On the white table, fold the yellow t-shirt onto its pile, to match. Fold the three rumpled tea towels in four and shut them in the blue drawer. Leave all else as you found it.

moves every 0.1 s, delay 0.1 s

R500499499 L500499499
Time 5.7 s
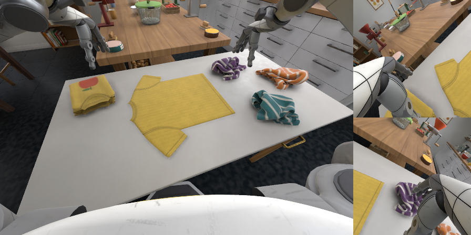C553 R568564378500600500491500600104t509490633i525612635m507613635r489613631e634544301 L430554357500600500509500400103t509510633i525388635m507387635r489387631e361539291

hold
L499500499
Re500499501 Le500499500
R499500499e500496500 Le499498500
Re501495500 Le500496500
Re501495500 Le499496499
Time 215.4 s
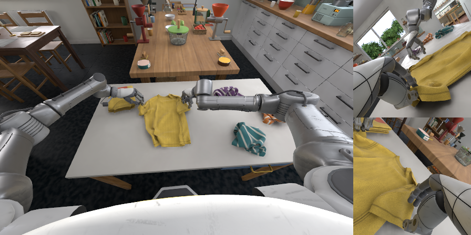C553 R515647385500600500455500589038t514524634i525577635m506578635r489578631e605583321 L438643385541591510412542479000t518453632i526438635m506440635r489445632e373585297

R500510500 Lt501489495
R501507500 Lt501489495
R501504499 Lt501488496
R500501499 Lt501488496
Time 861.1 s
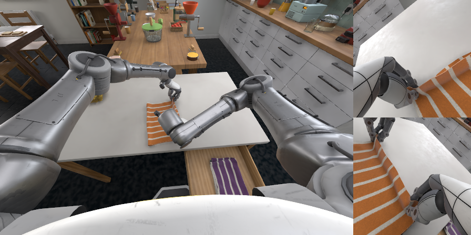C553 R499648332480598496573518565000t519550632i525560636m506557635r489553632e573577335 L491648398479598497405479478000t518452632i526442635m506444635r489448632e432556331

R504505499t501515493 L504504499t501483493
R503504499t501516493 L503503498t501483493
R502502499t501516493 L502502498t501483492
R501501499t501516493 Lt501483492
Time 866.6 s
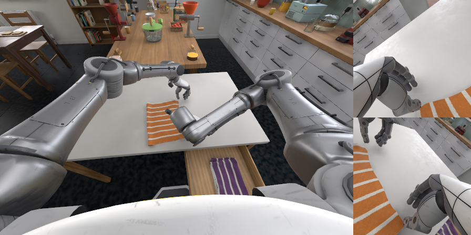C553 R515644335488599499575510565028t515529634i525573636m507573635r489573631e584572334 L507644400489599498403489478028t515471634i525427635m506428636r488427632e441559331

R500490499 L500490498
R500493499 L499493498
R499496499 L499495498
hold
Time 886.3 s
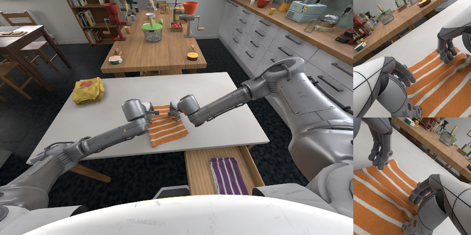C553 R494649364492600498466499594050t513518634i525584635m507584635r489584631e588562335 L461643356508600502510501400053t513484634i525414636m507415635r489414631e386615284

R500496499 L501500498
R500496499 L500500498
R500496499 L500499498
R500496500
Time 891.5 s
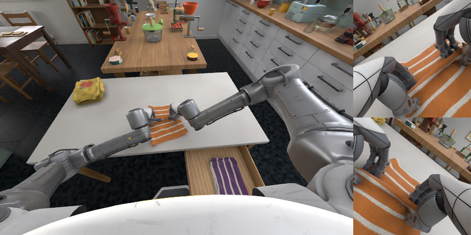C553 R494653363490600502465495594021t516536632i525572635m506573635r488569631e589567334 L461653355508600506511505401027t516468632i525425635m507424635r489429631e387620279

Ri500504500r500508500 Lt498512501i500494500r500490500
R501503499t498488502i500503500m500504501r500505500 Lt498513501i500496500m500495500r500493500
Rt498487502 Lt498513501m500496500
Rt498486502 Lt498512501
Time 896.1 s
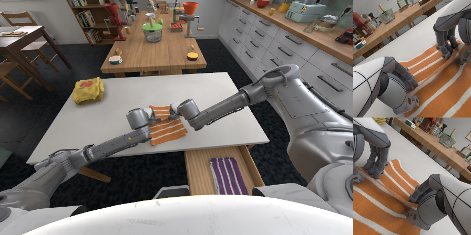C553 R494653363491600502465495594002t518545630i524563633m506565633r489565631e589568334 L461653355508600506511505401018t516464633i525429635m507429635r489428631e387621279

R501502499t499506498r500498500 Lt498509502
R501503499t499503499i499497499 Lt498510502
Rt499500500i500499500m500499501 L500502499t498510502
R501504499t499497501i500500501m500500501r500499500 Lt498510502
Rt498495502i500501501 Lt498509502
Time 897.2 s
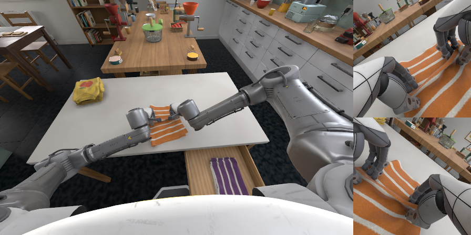C553 R494653363490600502465495594004t518544632i524563634m506564634r489562631e589568334 L461653355508600505511504401010t517461633i524435634m507433635r489435631e387621279

Rt499501500i500498500m500499501r500499500 Lt501486495i499508498m500505499
Rt500504498i500496499m500498500r500499500 L500501499t500491497
R501503498t500504498 Lt500491497i499506498m500503499r500502500
Rt499503499r500499500 Lt500494498i500505498m500503499r500502500
Rt499502500i500498500m500499501 L500502499t499498500i500503499m500502500r500502500
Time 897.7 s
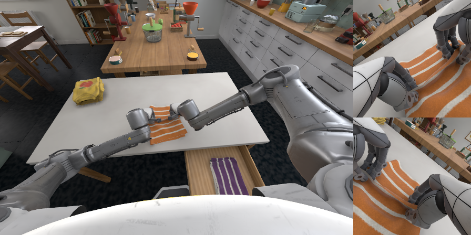C553 R494653363491600502465495594002t518544632i525562635m507563634r489561631e589568334 L461653355508600506511505401001t518455631i524438634m507436634r489439631e387621279

Rt499502500 Lt499501501i500501500r500502500
R501504499t500508497i499495498m500498500 Lt499496499i499504499m499503500
R501504499t501512495i499492497m500496499r500498500 Lt500493498i499505499
Rt501514495i499491497m500496499 Lt500489496i499508498m500504499r500501500
Rt501514495 L500503499t500488495i499508497m500505498
Rt501514495 Lt501487495i499509497r500501500
Rt501514494m499495499 L500502499t501487495r500501500
Rt501514494 Lt501487495
Rt501514494 Lt501487495m500505499r500501500
Rt501514494 Lt501487495
Rt501514494i498490496 Lt501486495r500501500
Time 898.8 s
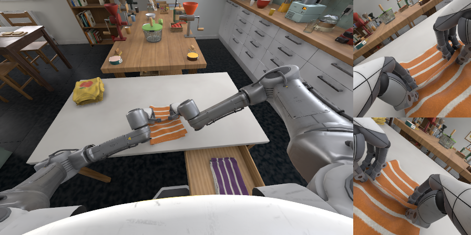C553 R494653363490600502465495594001t518545632i524562635m506562634r489559631e589568334 L461653355508600506511505401000t518455632i524439635m506438635r489442632e387621279

Rt501514494 Lt501486494i499510496m499506498r500501500
Rt501515495 Lt501486494
Rt501515495 Lt501486494
Rt501515495 Lt501486494
Rt501515494m500495499r500499500 Lt501486494
Rt501515493 Lt501486494
Rt501515493m500494498 Lt501486494
R501502499t501515494r500499500 L500501499t501486495
R501498499t501515494 L500497499t501486495
R501492499499500500500t501515494 L500491499t501486495
R501486499499500500500t501515494 L500485499499500499500t501486494r500501500
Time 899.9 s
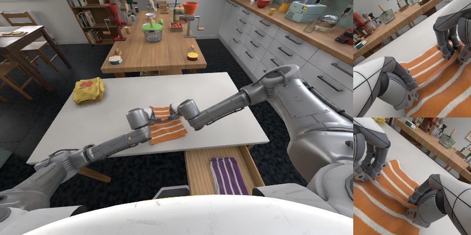C553 R494653363491600502465495594001t518545632i524562635m506562634r489558631e589567334 L461652355508600506511505401000t518455632i525439634m506438635r489442632e387621279

R501482498499500500500t501515494 L499481499t501485494
R501481498499500499500t501515494 L499480499t501485494
R501481499t501515494e498482503 L499481499499500501500t501486494
R501481500499500500500t501515494e500482502 L499482499t501486494
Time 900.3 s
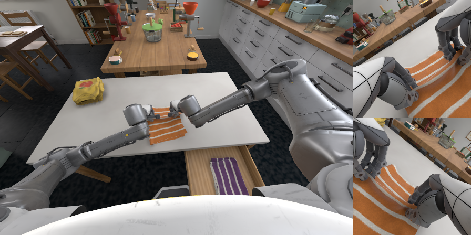C553 R494646362491600500465497594001t518545632i524562635m506561634r489558631e590562334 L461646355509600505511504401000t518455632i525439635m506438635r489443632e387619281

R501481500t501515494e501484501 L500482499499500500500t501486494
R501481499499500500500t501515494e500485501 L500482499t501486494
R500481499499501499500t501515494 L500481500499501500500t501486494
R500482499t501515494 L499481500t501486494
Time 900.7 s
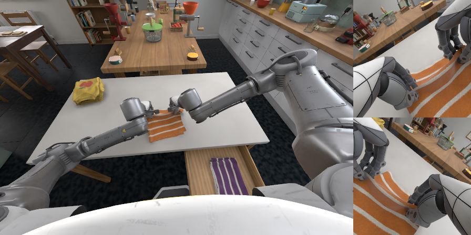C553 R494637362491600499465498594001t518545633i524562635m506561634r489558631e590553335 L461637355508600503511502401000t518455632i525439635m506438635r489443632e387615285

R501482500t501515494 L499482500t501486494
R501482499499500500500t501515494 L500482499499501500500t501486494e498490510
R501481499t501515494 L500481499t501486494
R501481499499501500500t501515494 L499481499t501486494
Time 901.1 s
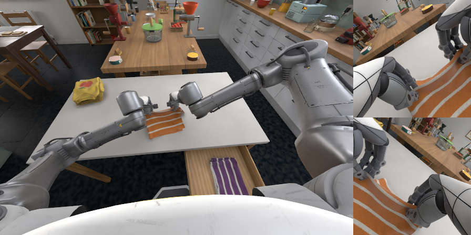C553 R494630362492600498466499594001t518545633i524562635m506561634r489558631e591547335 L461629355508600502510501400000t518454632i525439635m506439635r489443632e386611289

R501481499t501515494e499485499 L500481500t501486494
R501482498500501500500t501515494e500484499 L500482500500501500500t501486494
R501482498t501515494e498484499 L501482498t501486494
R501481497500501500500t501515494e499485499 L501481498500501500500t501486494
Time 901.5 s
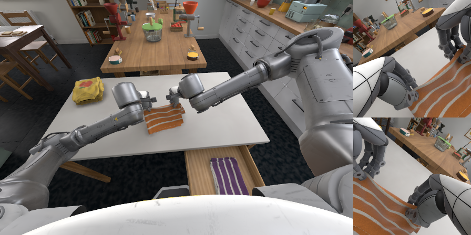C553 R495622362491600497467500595001t518545633i525562635m506561634r489558631e592540334 L461621355509600502509501400000t518454632i525438635m506439635r489443632e386608292

R502481496t501515494 L501482498t501486494
R503482496500501500500t501515494 L502482497499501500500t501486494
R503483496500502499500t501515494 L502483497500502500500t501486494
R502484496t501515494 L502484497t501486494
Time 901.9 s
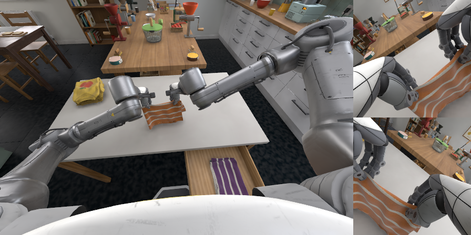C553 R495615361491600498469500595001t518545633i525562635m506562635r489558631e593535333 L461615354509600501507501400000t518454632i525438635m506439635r489443632e387605296

R502487496t501515494 L501487498t501486494
R502489497t501515494 L501489498t501486494
R502493498t501515494 L501493498t501486494
Rt501515494 Lt501486494
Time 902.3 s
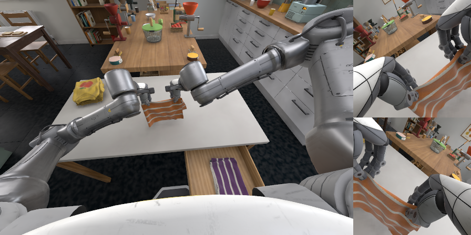C553 R496610360492600498470500595001t518545633i525562635m506562635r489558631e593532332 L462610354509600502506501400000t518454632i525438635m506439635r489443632e388603298

Rt501515494 Lt501486494
Rt501515494 L500499499500501500500t501486494
Rt501515494 Lt501486494
Rt501515494 Lt501486494
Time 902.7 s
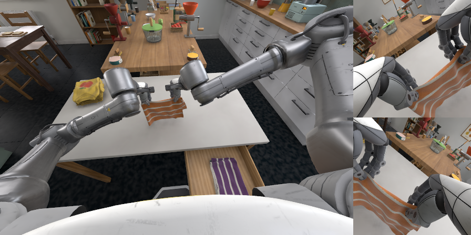C553 R496610360492600498470500595001t518545633i525562635m506562635r489558631e593532332 L462610354509600501506501400000t518454632i525438635m506439635r489443632e387603298

Rt501515494 Lt501486494
Rt501515494 Lt501486494
Rt501515494 Lt501486494
Rt501515494 Lt501486494
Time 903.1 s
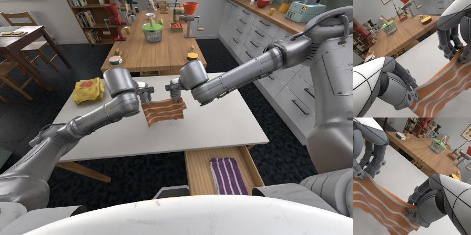C553 R496610360492600498470500595001t518545633i525562635m506562635r489558631e593532332 L462610354509600501506501400000t518454632i525438635m506439635r489443632e387603298

Rt501515494 Lt501486494
R500499499t501515494 Lt501486494
Rt501515494 Lt501486494
Rt501515494 Lt501486494
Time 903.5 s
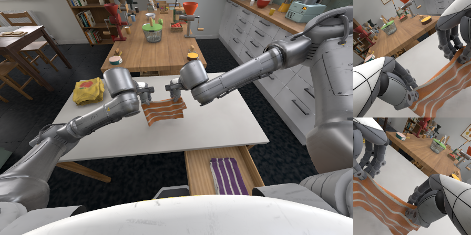C553 R496610360492600498470500595001t518545633i525562635m506562635r489558631e593532332 L462610354509600501506501400000t518454632i525439635m506439635r489443632e387603298

Rt501515494 Lt501486494
Rt501515494 Lt501486494
Rt501515494 Lt501486494
Rt501515494 Lt501486494
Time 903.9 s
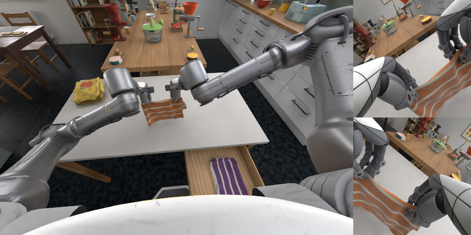C553 R496610360492600498470500595001t518545633i525562635m506562635r489558631e593532332 L462610354509600501506501400000t518454632i525439635m506439635r489443632e387603298

Rt501515494 Lt501486494
Rt501515494 Lt501486494
Rt501515494 Lt501486494
Rt501515494 Lt501486494
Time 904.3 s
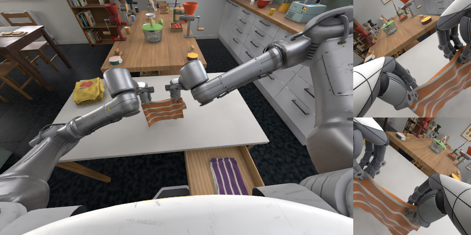C553 R496610360492600498470500595001t518545633i525562635m506562635r489558631e593532332 L462610354509600501506501400000t518454632i525439635m506439635r489443632e387603298

Rt501515494 Lt501486494
Rt501515494 Lt501486494
Rt501515494 Lt501486494
Rt501515494 Lt501486494
Rt501515494 Lt501486494
Rt501515494 Lt501486494
Rt501515494 Lt501486494
Rt501515494 Lt501486494
Rt501515494 Lt501486494
Rt501515494 Lt501486494
R502499497500501500500t501515494 L501499498t501486494
R505497494500502501500t501515494 L504497496500501500500t501486494
R508496491500503501500t501515494 L508496494500503500500t501486494
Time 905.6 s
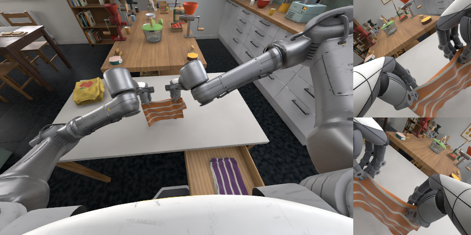C553 R496610359492600498471500596001t518545633i525562635m506562635r489558631e594532332 L462610353509600501505501400000t518454632i525439635m506439635r489443632e388603298

R511495487500504500500t501515494 L511495491500504501500t501486494
R513494485501504500500t501515494 L512494490500504501500t501486494
R512494486501504500500t501515494e507495495 L511494491500504500500t501486494
R510496488500504500500t501515494 L510496492500504500500t501486494
